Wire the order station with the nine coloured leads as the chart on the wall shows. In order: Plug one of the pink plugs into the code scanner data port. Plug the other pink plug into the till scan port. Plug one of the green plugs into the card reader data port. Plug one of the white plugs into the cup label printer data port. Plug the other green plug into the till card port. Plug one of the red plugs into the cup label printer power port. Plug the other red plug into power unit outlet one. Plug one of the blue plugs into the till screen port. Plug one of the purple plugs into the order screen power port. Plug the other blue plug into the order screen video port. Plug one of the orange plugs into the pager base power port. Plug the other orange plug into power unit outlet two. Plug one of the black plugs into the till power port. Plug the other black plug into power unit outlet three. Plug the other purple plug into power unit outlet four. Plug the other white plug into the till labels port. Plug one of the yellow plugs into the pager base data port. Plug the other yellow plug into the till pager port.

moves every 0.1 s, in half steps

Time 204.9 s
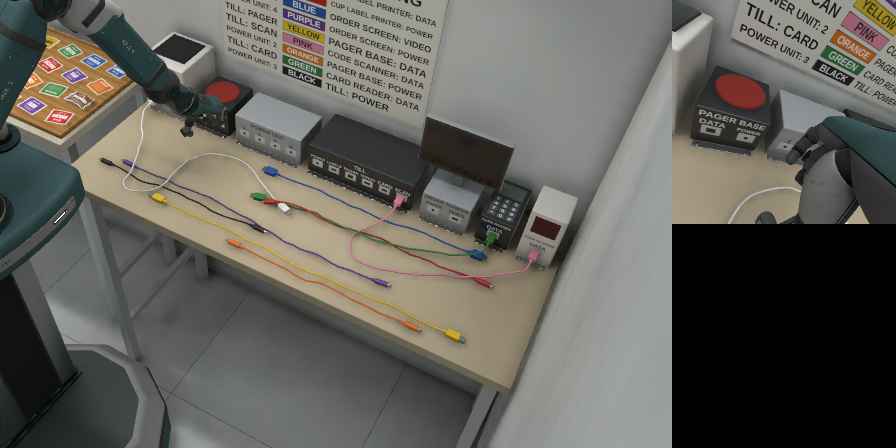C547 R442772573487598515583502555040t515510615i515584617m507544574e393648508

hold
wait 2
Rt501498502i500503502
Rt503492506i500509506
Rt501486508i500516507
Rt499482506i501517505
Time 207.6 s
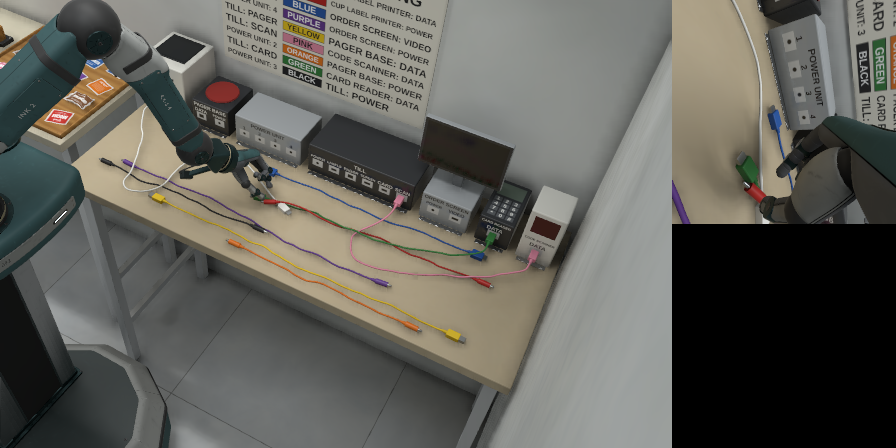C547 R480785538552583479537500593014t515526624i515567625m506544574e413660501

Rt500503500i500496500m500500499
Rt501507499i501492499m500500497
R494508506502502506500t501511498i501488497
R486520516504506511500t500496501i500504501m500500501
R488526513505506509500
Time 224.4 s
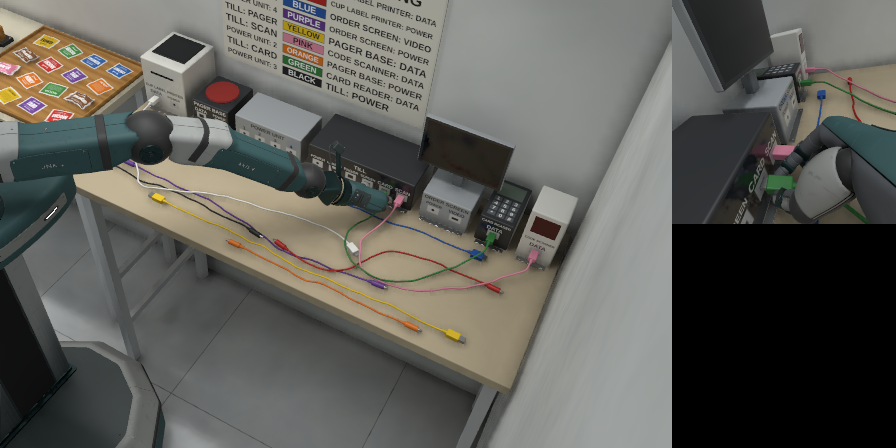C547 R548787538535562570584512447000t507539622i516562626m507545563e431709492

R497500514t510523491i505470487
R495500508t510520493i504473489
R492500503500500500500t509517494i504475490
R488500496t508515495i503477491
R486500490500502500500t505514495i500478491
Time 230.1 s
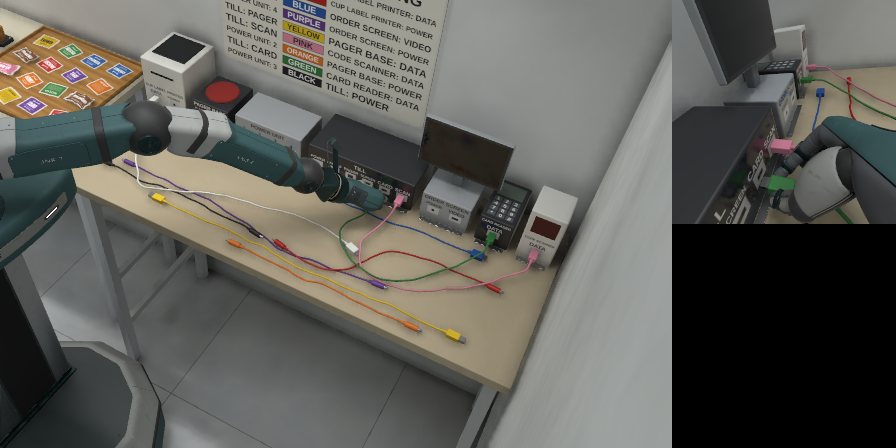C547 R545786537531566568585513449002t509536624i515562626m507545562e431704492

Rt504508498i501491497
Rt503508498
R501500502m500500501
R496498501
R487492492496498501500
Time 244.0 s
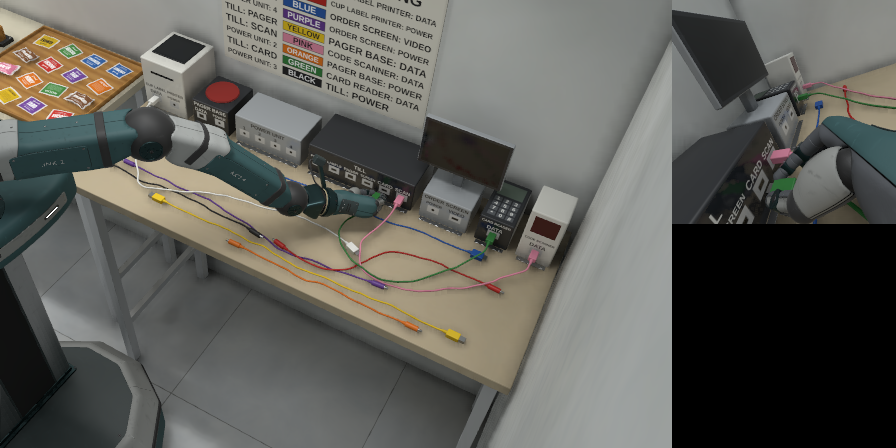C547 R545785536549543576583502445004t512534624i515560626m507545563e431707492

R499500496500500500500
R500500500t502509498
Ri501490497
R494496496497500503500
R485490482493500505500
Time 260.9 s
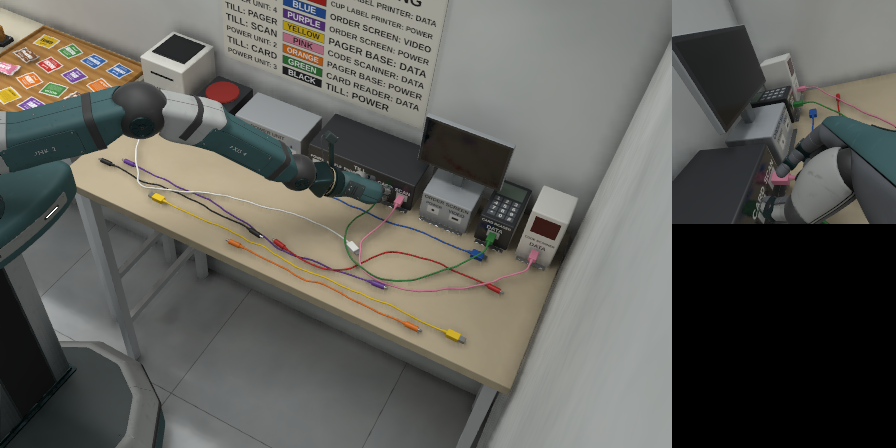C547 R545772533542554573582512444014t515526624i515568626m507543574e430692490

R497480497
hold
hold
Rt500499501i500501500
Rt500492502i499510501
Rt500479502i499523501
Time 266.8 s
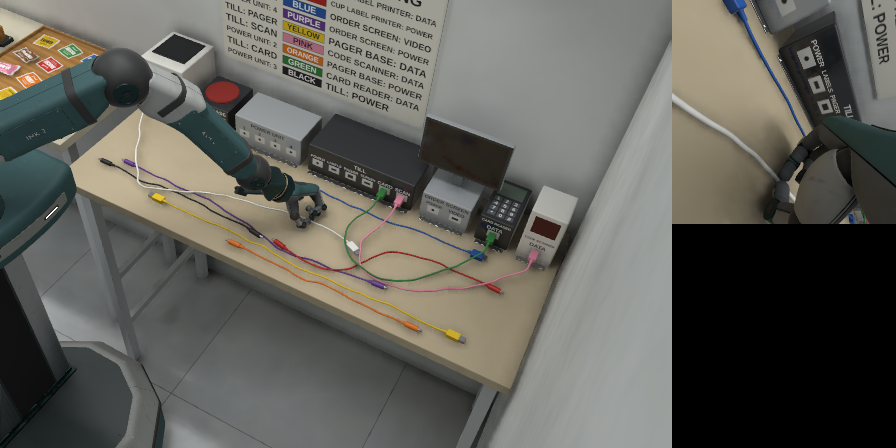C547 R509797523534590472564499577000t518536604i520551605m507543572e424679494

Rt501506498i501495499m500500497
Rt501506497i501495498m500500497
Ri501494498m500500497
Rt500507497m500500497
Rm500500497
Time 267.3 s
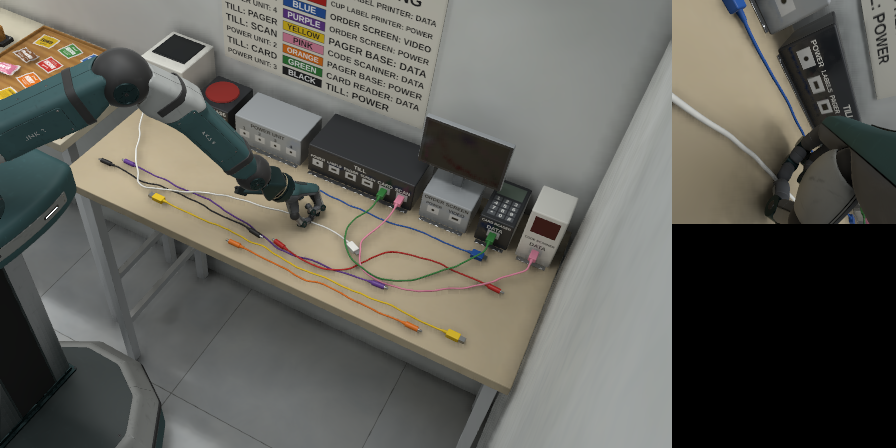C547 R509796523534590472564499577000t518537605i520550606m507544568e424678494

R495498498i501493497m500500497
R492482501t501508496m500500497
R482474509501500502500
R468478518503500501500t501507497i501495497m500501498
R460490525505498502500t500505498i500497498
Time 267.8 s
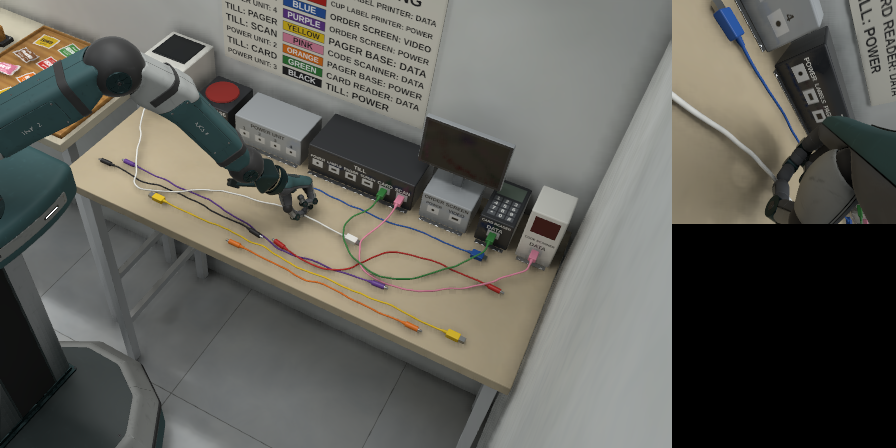C547 R505792525533590473564499577000t518537606i520549607m507544564e422674495

R457496528505498502500
R457496528505498502500
R457496528505498502500i501496498
R457498528505498502500
R458498530506498504500
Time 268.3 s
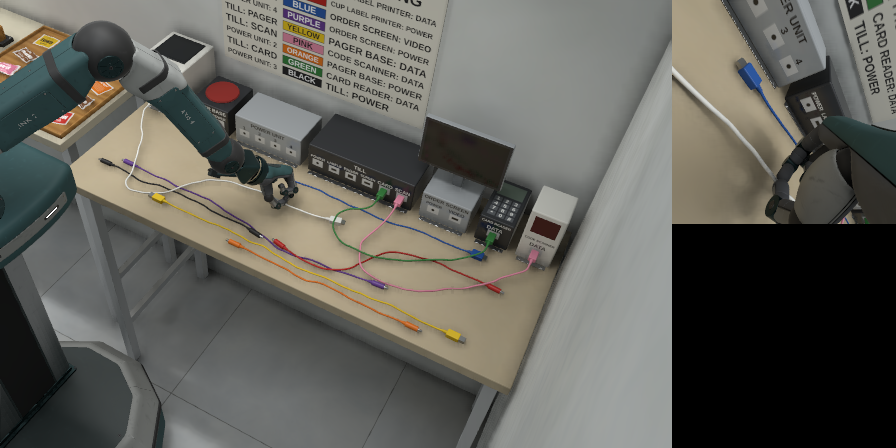C547 R492792533532592479562497578000t518537607i520550607m507545563e417669498

R458500530506498504500
R460502529505498502500
R465510527505498502500
R477520519
R487522511
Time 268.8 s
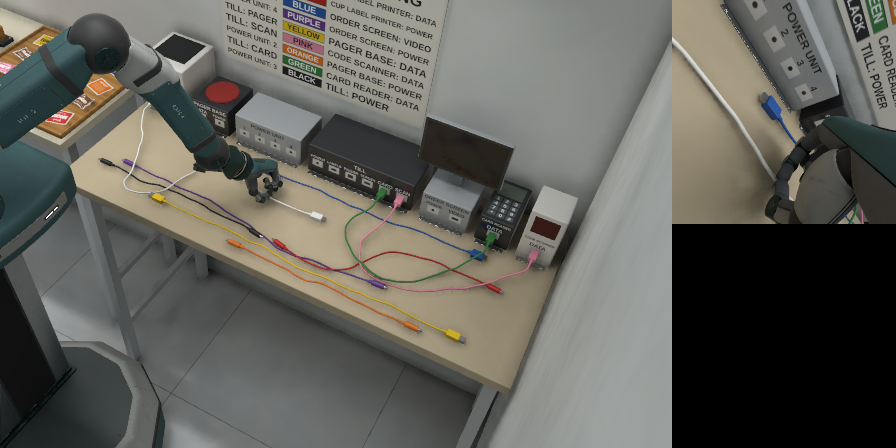C547 R484794540530594483561495579000t518537607i520550607m507545563e415668503

hold
R498502501500500500500
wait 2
Rt500502500i500499500m500500501
Rt498491506i497512506m500499505
Rt497479508i495528509m500501507
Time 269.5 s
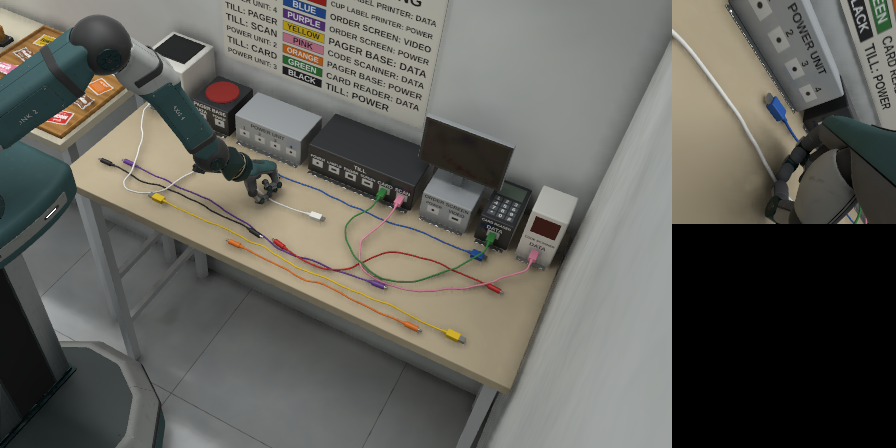C547 R483795540530594483561495579001t517534610i519555611m507544566e415669503

Rt497474508i495533508m500499510
Rt499478505
Rt499483502i499512500
Rt500485501
Rt500487501i500501500
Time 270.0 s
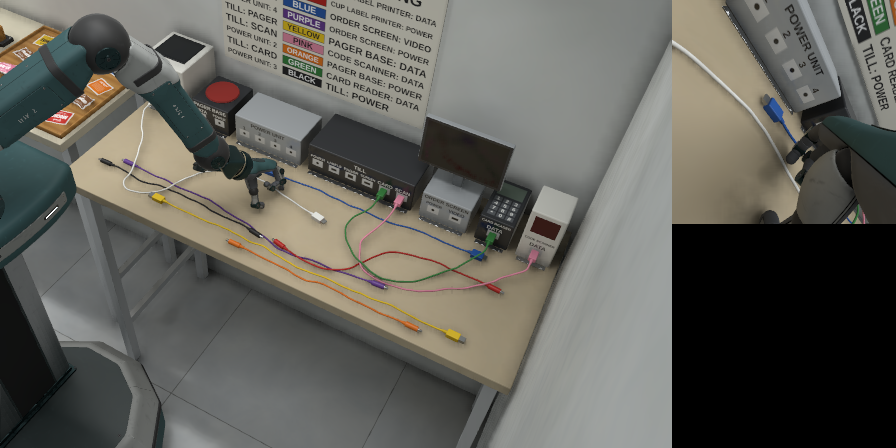C547 R484794540530594483561495579039t512510614i515585616m507543574e415669503

Rt501489501
Rt503492501
Rt504494501
Rt505496501i501500500
Rt505497501
R488508496t505498501
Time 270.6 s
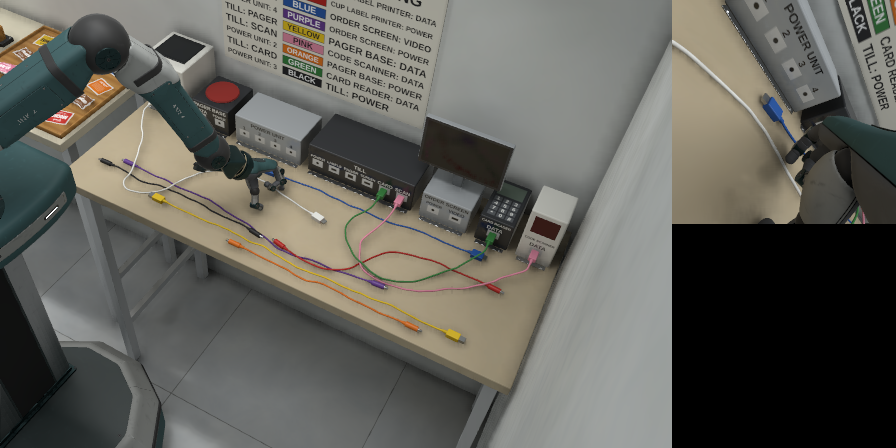C547 R484794540530594482561495579044t512505615i515585617m507543574e415668503

R475504490t506499501
R466496483
R461488480t506499501
R463478481t503501500
R469470484t499503500
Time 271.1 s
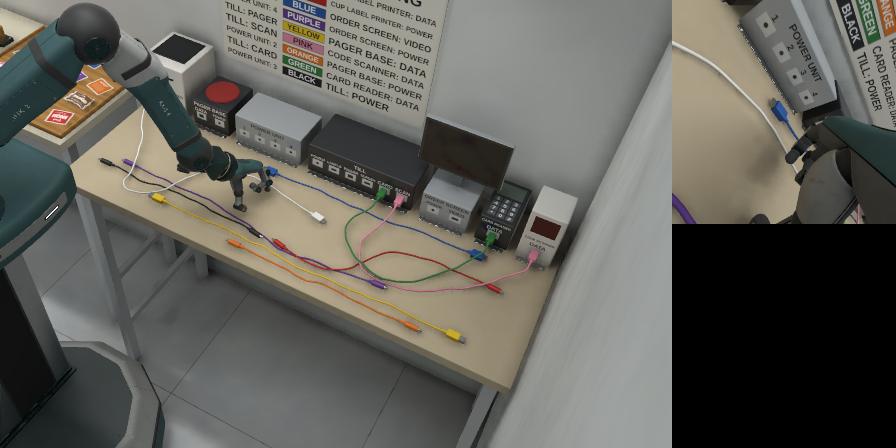C547 R476791536530594483561495579044t519505616i515585617m507543574e412663501

R470466483t497504500
R473462484
R476464485
R476468487
R484478491
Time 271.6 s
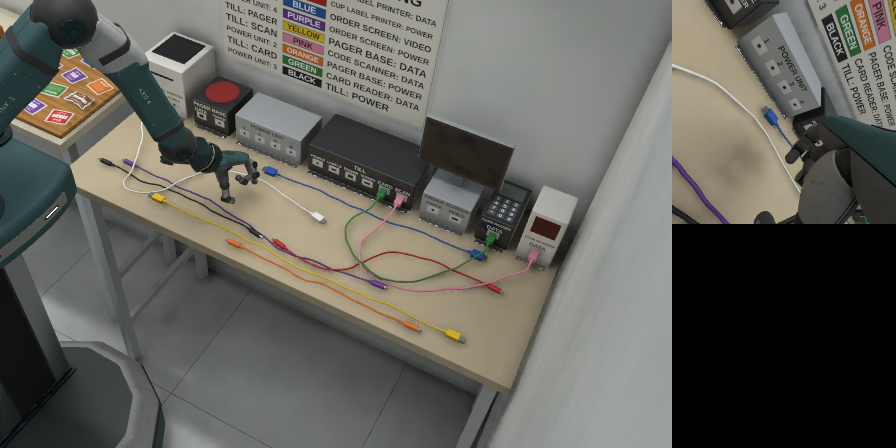C547 R468781532530594483561495579040t516509616i515585617m507543574e405653498

R494490496
R499498498
hold
hold
R501500497 B502500501
B509500501
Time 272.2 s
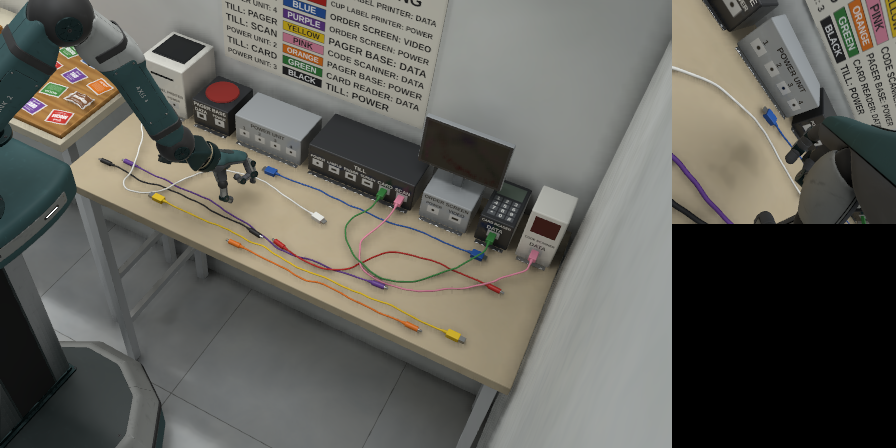C547 R468781531530594483561495579040t516509616i515585617m507543574e404652497

R502500499 B519500501
B530500500
B539500500
B547500500
B554500501
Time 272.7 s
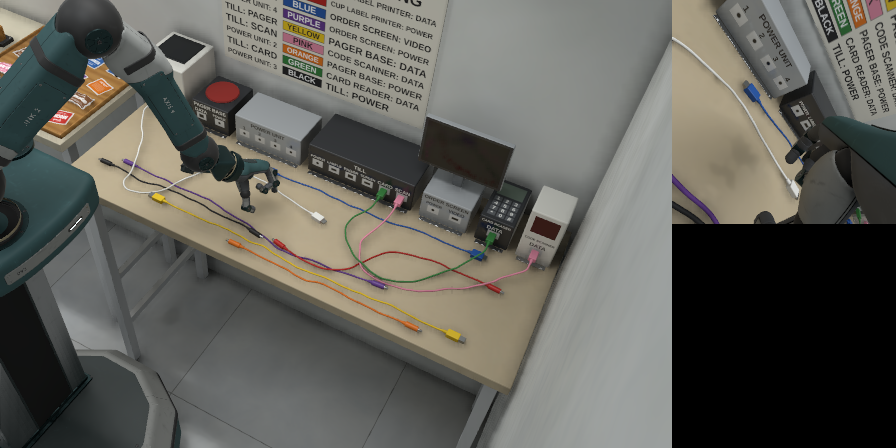C547 R483781523530594483561495579040t516509616i515585617m507543574e419652489

B560500501
B564500501
B567500500
B569500501
B568500501
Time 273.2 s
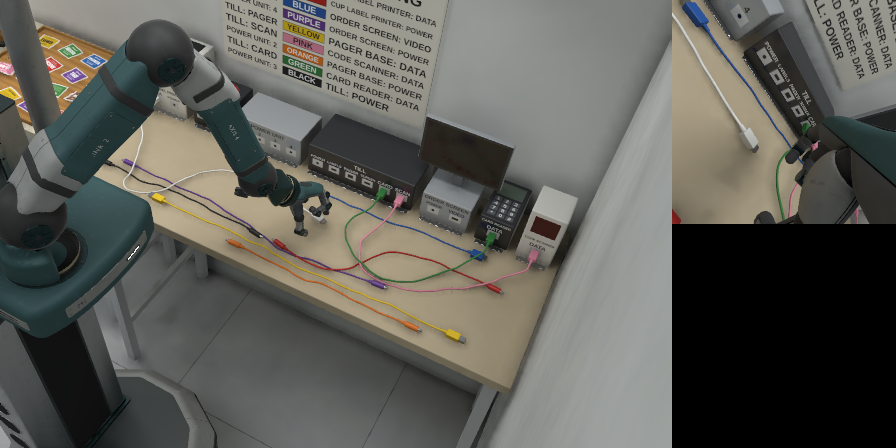C547 R513781507530594483561495579040t516509616i515585617m507543574e450652472

B566500501
B563500500
B559500500
B552500501
B544500501
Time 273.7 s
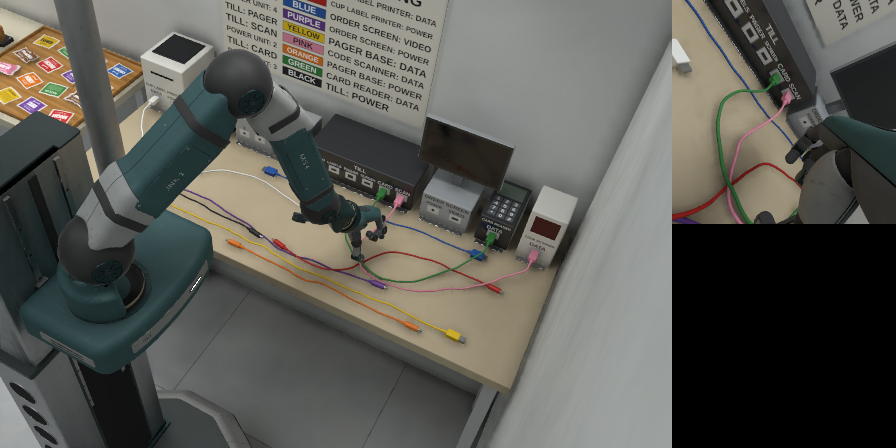C547 R540781492530594483561495579040t516509616i515585617m507543574e478652457

B535500500
B525500500
B516500500
hold
hold
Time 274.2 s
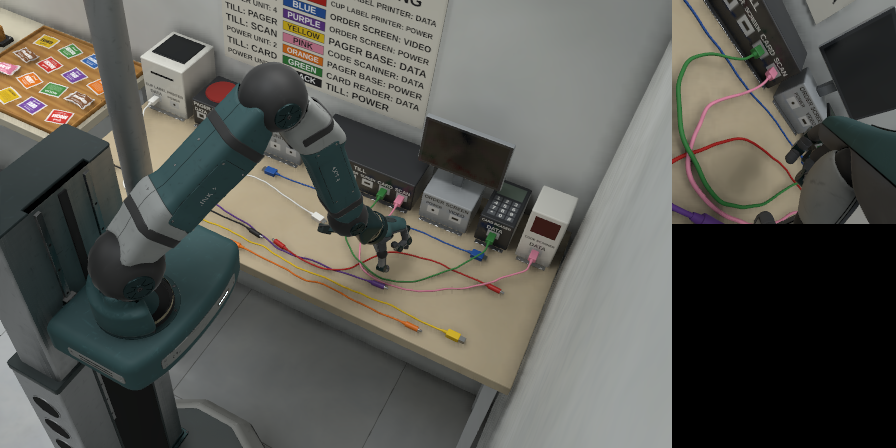C547 R553781485530594483561495579040t516509616i515585617m507543574e489652451

hold
hold
hold
hold
hold
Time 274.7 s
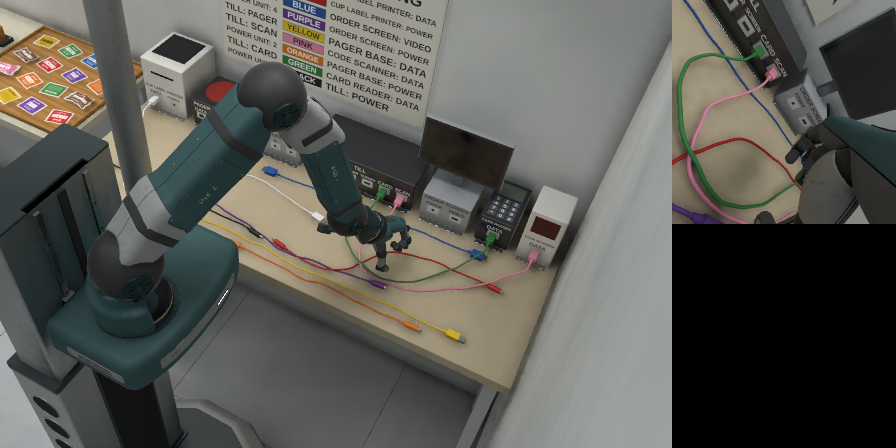C547 R552781486530594483561495579040t516509616i515585617m507543574e489652451

R486498503503502503500t500504494i501493491
R468498505506504506500t501512490i501488491
R450502509510506509500i501489493
R436506512510508511500t501510495i501490498
R421510516514510514500t501509499i501495500
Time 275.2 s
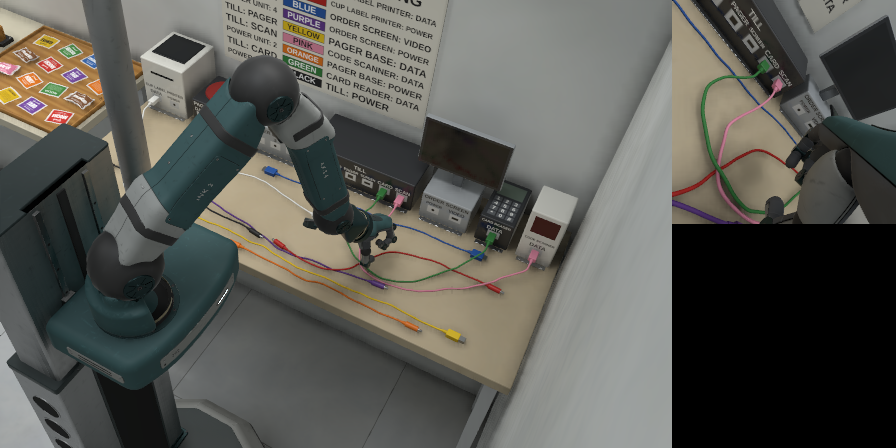C547 R542781488524596488565494576022t517521606i517572608m507543574e486650452

R407512519515512518500i501495500
R399514520516510520500t499497500i500499499
R395514521516510520500t500499499i501495498m500500498
R397514522514510521500t500500499i500498500m499500500
R404514522513508519500t501503500
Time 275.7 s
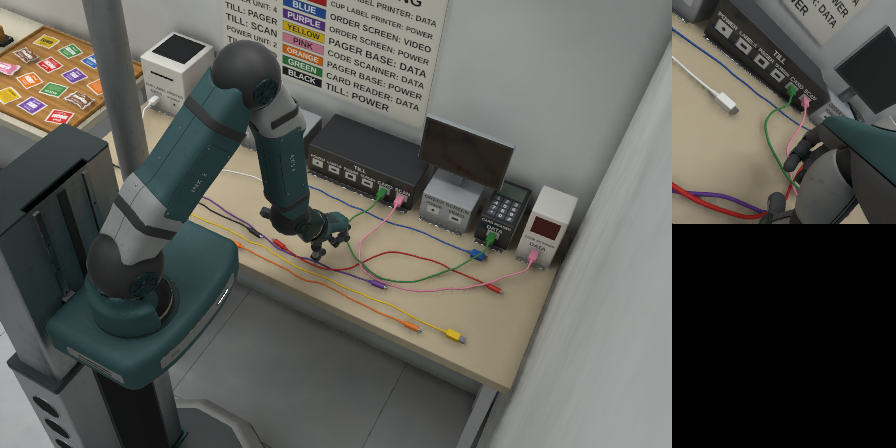C547 R518785492508600499572495569016t517524606i518566607m507543573e479648458

R414512520511506517500t500499500m500500501
R425512516508504516500t500503499i500496499m500500499
R443514512507504512500t500502500i499500500m500501500
R461518510505504509500t500503500i500498499
R479512507t500500501i500502501m500500501
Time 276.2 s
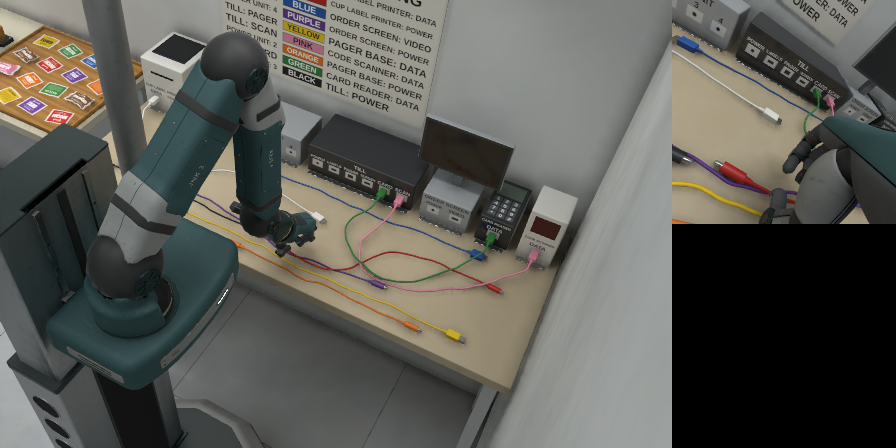C547 R499788497495600507576499565012t517528606i518564607m506543573e475649464

R491504505501500502500i500501500
hold
hold
R491504512500496500500
R480508522500492500500
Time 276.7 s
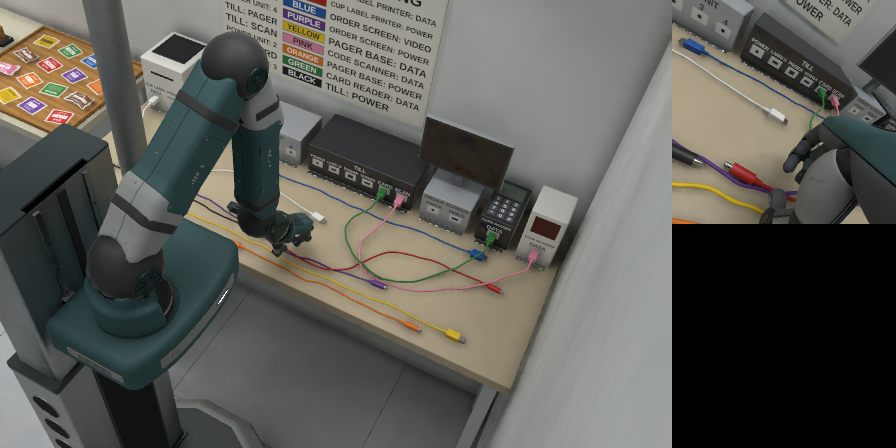C547 R496790498493599508576500565012t517527607i518566607m506543574e475650466

R475512524500490500500
R475516520500492500500
R483520512500494500500
R491520505
R497516503
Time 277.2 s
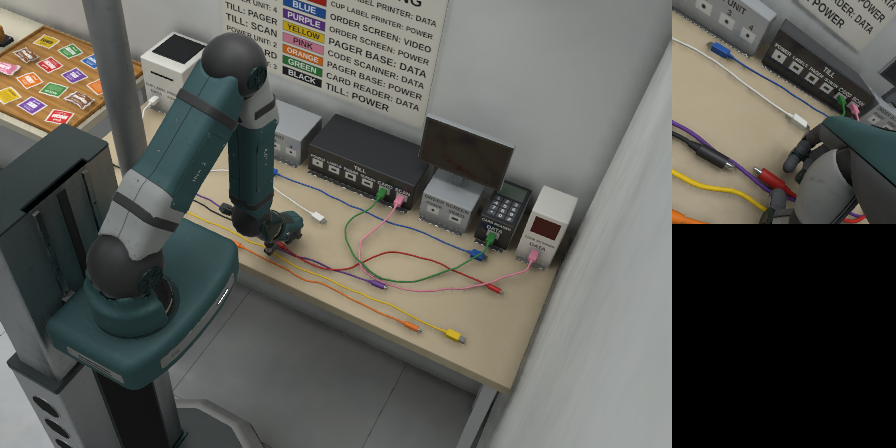C547 R492794502493599507571500570012t517527607i518566607m506543574e474654471

R498514501
hold
hold
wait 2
R500500500
Rt500505500i500495501
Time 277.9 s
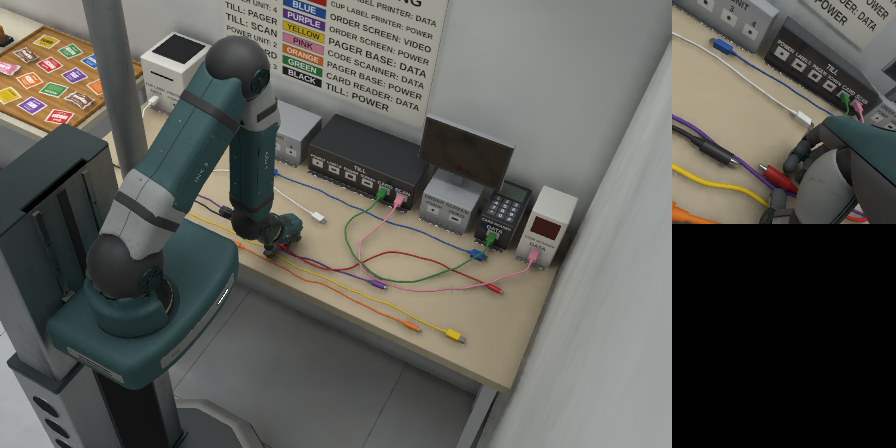C547 R491796503493599507571500570012t517527607i518566607m506543574e475656473

hold
Ri500495500
Ri501494500
Rt501502500i501494500
Rt501498500i501494500
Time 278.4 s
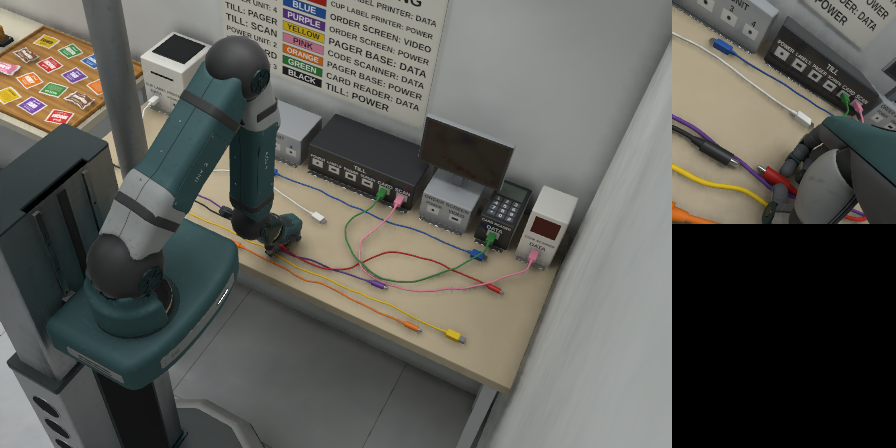C547 R491796503493599507571500570003t517533607i518558609m506543574e475656473

Rt500496499i500494499
Rt500500499i500498499
Rt500503499i500499498m500500498
Rm500500497
R500496500i500498499m500500497
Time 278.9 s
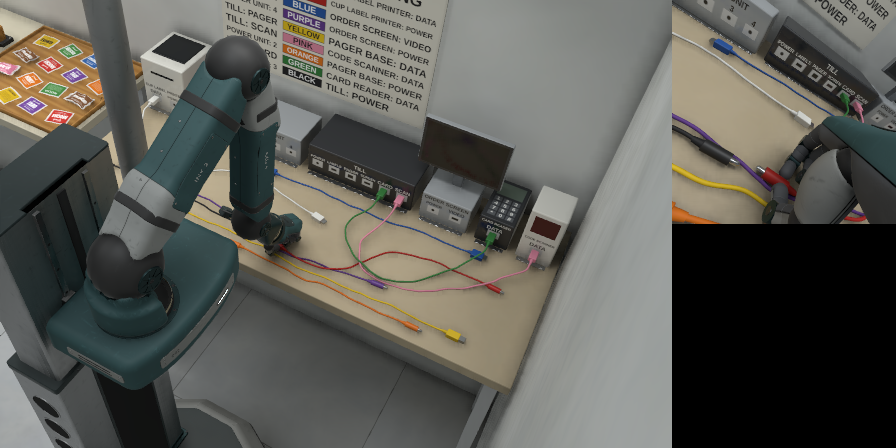C547 R491796503493599507571500570002t518533606i519556608m506543572e475656473

R500486500m500500497
R502482506m500500497
R504484516500498500500
R507496525
R508512529500496500500
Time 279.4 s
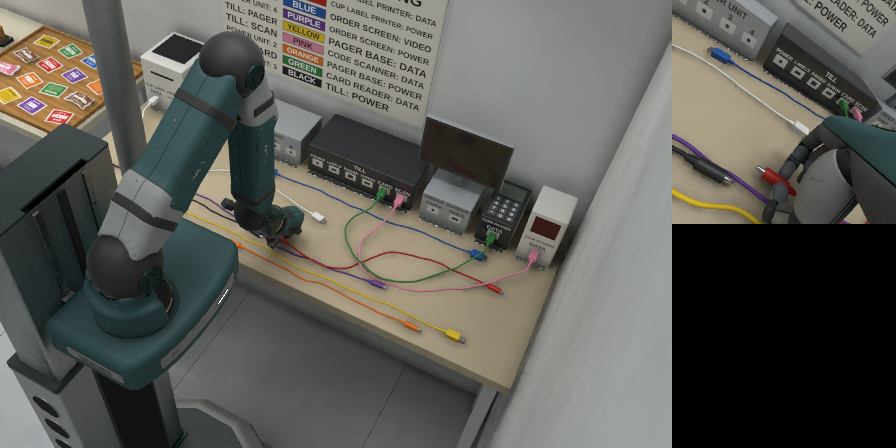C547 R492794506492599507570500571001t518533606i519555608m506543569e473653471

R506520523
R502518510
R498514501
R500510500
R500508500
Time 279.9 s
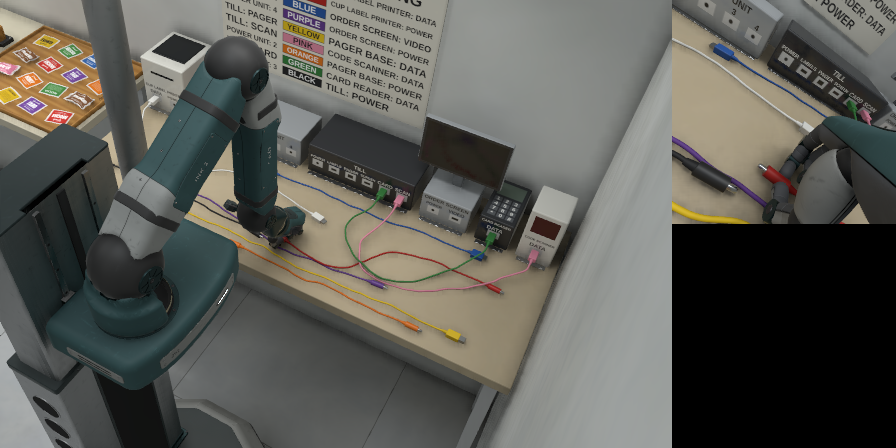C547 R493797509493599507570500572000t518534605i519555607m506543569e474657474

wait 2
Rt500505498i501493497
Rt501512495i503488493m500501499
Rt502518491i504482488m500501498
Rt502518490m500500497
Rt502518490i505481487m500500497
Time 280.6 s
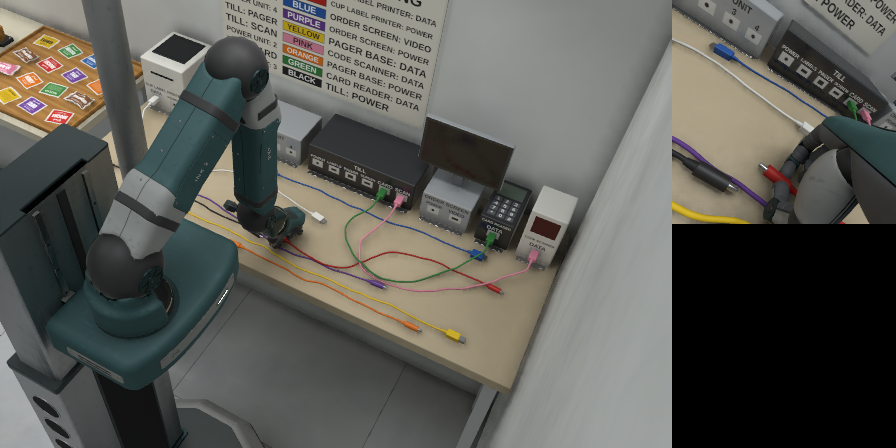C547 R493797509493599507570500572000t518535605i519555607m506544567e474657475

Ri504481487m500500497
hold
R500500500
R500496500m500501498
R500488500
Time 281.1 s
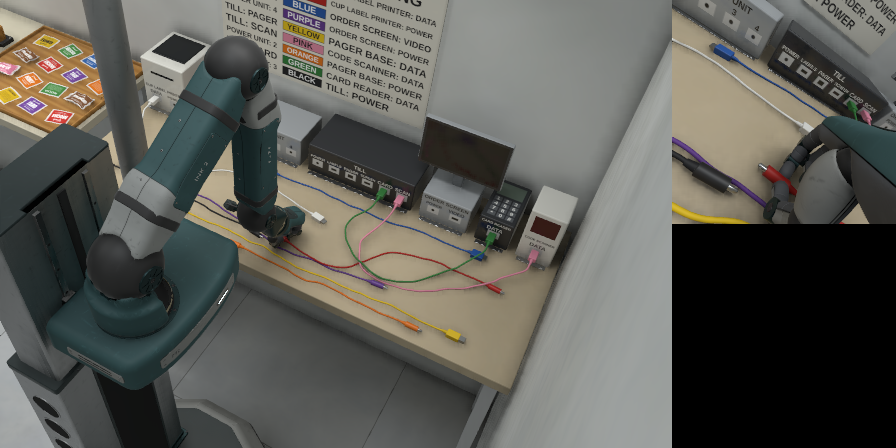C547 R493797509492599507570500572000t518535606i519554608m506544564e474657474

R501478497
R501472497
R499474498
R500482500
hold
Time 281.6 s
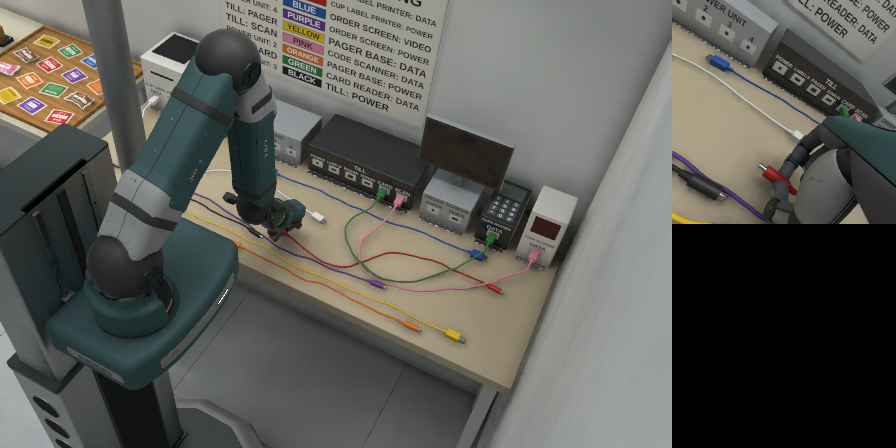C547 R493791509493599507570500572000t518535606i519554608m506545562e471652471

hold
hold
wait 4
R505488507501504502500
R508476516500506506500
R518470532500510511500
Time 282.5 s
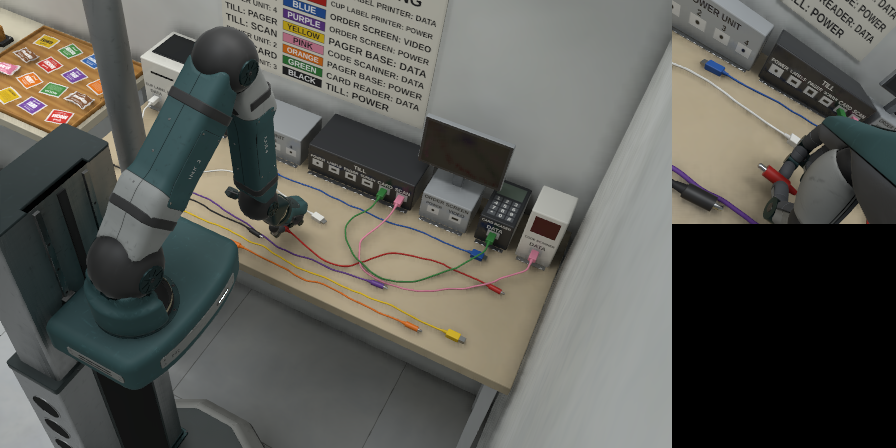C547 R494788510491599508571501570000t518535606i519554608m506545562e470650469

R525472546500514513500
R527476550500514513500
R522482543500512511500
R513488525500508506500
hold
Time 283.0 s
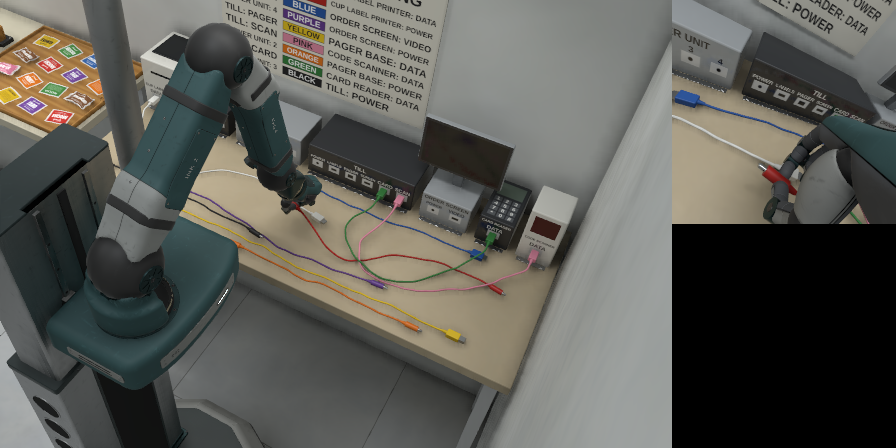C547 R499783521482598509578509562000t518535606i519554608m506545562e469648468

hold
hold
B498500500
B492500500
B482500500
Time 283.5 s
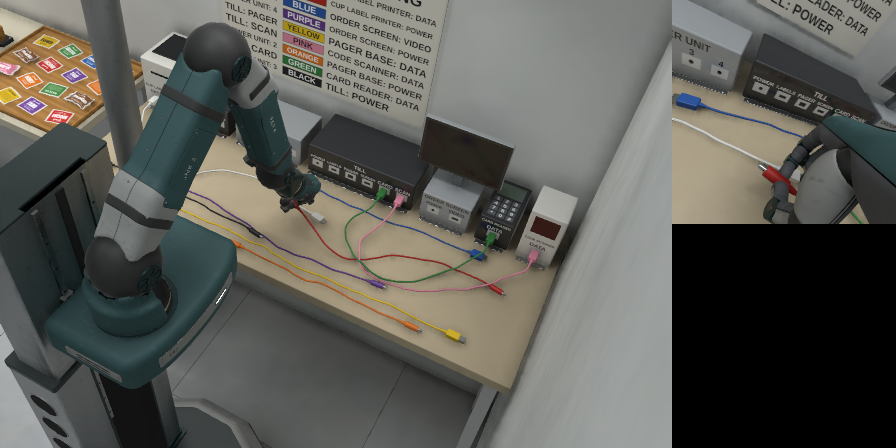C547 R498783522481598509578509562000t518535606i519554608m506545562e468648469

B472500500
B464500500
B456500500
B449500500
B442500501
